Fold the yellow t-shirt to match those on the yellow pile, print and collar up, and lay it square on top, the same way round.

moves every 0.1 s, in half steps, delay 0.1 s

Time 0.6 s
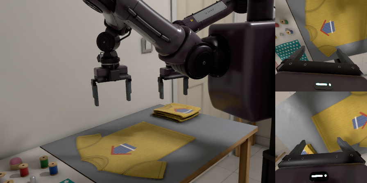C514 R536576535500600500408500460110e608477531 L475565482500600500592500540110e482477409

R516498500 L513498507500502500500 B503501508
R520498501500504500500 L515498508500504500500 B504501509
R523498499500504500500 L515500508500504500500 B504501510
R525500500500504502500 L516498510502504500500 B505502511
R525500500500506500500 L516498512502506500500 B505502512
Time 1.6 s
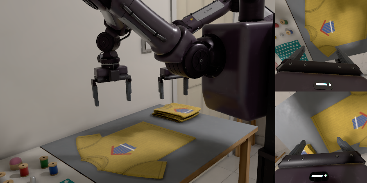C514 R537576534500600500408500461110e606475540 L475565482500600500592500539110e480475409

R534498502500508500500 L523500516500508500500 B507502517
R536498503500508500500 L523498516500508500500 B508502518
R539498501500508500500 L525498516500506500500 B508503518
R539500501500508500500 L524498518500508500500 B508503519
R539500501500508500500 L524498518502508500500 B508503519
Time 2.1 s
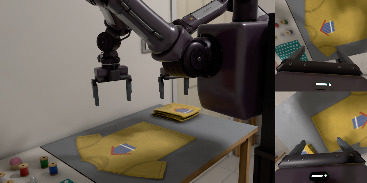C514 R537576535500600500408500461110e605474548 L475565482500600500592500539110e479472410

R539498501500508500500 L526498519502508500500 B509502519
R541498502500508500500 L526498519500508500500 B509503519
R541500502500508500500 L526498519500508500500 B509503520
R539500501500508500500 L526498519500508500500 B508503520
R541498500500508500500 L526500519500508500500 B508502520
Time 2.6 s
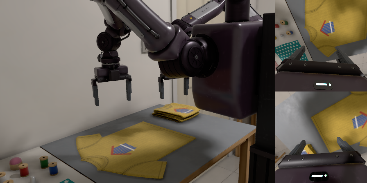C514 R537576535500600500408500461110e603474555 L475565483500600500592500539110e479470410

R543498502500508500500 L526498519500508500500 B508503520
R541500502500508500500 L526498519500508500500 B509503520
R539500501500508498500 L524498518500508500500 B509503519
R536500503500506498500 L524500518500508500500 B508502519
R537498501500506500500 L524498518500508500500 B508502518
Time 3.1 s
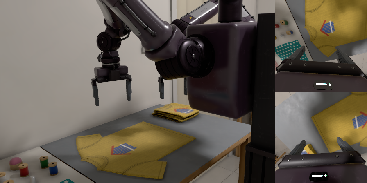C514 R537576535500600500408500461110e600474562 L475565483500600500592500539110e478467411

R537498499500508500500 L525498516502506500500 B508503518
R537498501500508500500 L525498516502506500500 B508503517
R533500502500506500500 L521500515500508500500 B507502517
R531500501500506500500 L519498515500506500500 B507502516
R533498502500506500500 L521498515500506500500 B506502515
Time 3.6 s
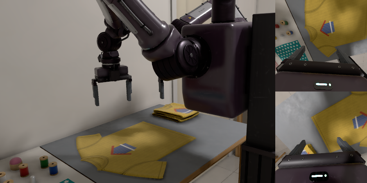C514 R537576535500600500408500461110e597476568 L475565483500600500592500539110e477466412

R531498501500506500500e524500502 L520498513500506500500 B506502514
R527500500500506500500e522500501 L518498511500506500500 B506502513
R525500500500504500500 L516498510 B506502513
R523498499500504500500 L514500510500504500500 B505502512
R521498499500504500500 L514500510500504500500 B504501510
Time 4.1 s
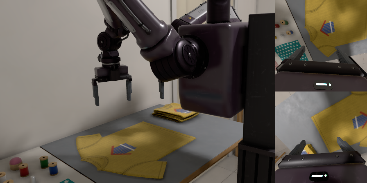C514 R537576535500600500408500461110e595476572 L475565483500600500592500540110e477464412

R518500500500504500500 L513500507500504500500 B504501509
R518500500 L513498507500504500500 B503501508
R515498499500502500500e507518512 L509498506 B503501507
R511498498e499542529 L507498504502502500500 B503501505
R509500498500502500500e491562537 L505498503 B502501504
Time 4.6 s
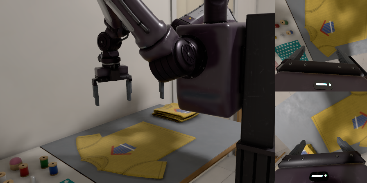C514 R537576535500600500408500461110e594479575 L475565483500600500592500539110e477463413

R508500500e490562533 L503500503500502500500 B501500503
Re491544520 L504500499
L504498499
hold
hold
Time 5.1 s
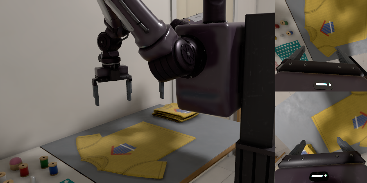C514 R537576535500600500408500461110e591491583 L475565483500600500592500539110e476463412

hold
hold
hold
hold
R500498508502508500500
R498498518502516500500e506492493
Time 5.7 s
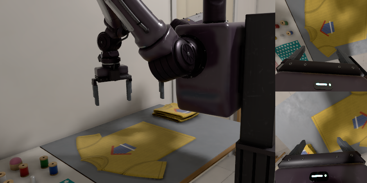C514 R537576535500600500408500461110e591491583 L475565483500600500592500539110e476463412

R494498523502520499500e508482492
R493498527504522499500e504478491
R492498531504526499500e505478489
R492496533504528499500e505478489
R493496535506530499500e504480491
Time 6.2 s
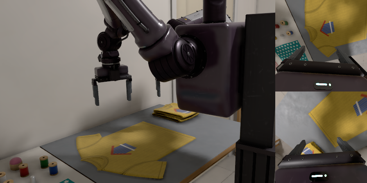C514 R535576543501600503401502483110e593486580 L475565483500600500592500539110e476463412

R491496539506532499500e501488496
R491496539504532499500e498498500
R490496541506532499500e496498499
R492498541506534499500e493490494
R490496541506534499500e492482490
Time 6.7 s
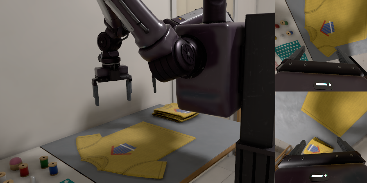C514 R532575555504600507401503514110e594484579 L475565483500600500592500539110e476463412

R490496541506534499500e489488493
R491496539506534499500e488498499
R491496539506534499500e486498499
R493498539504532499500
R493496537504530499500
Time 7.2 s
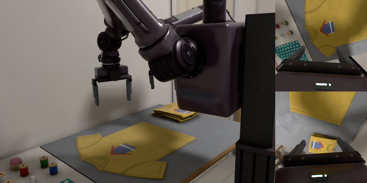C514 R529575566508599510411502546110e591481578 L475565483500600500592500539110e476463412

R494496534506528499500
R493498529506526499500
R493498527504524499500
R496498524504520501500e488496497
R497498520502516500500e489490493
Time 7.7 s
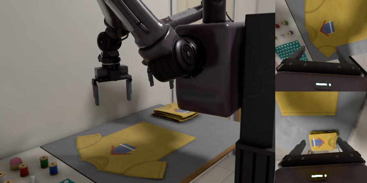C514 R527574575511599512425501566110e588482578 L475565483500600500592500539110e476463412

R500496510502510500500
hold
R500498498
hold
hold
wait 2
